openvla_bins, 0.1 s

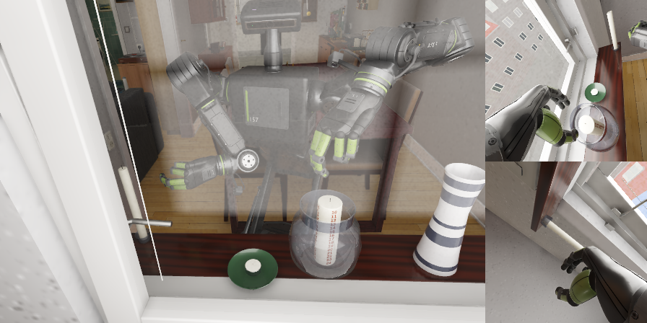R -208 36 822, -93 -12 35, -36 48 -80, 36, tips 15 21 124, 24 71 125, 6 72 125, -10 40 66, -22 39 59. L 175 2 551, 7 87 49, 82 -33 47, 51, tips 15 -14 125, 24 -80 126, 7 -80 126, -10 -40 66, -21 -39 59. Camera 544, -7 -87 -48

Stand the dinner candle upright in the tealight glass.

128 127 129 128 128 128 95 128 128 128 128 128 128 128 128 128 128 128 128 128 128 128 128 128 128 128 128 128 134 128 128 128 128 128 128 128 128 128 128 128 128 128 128 128
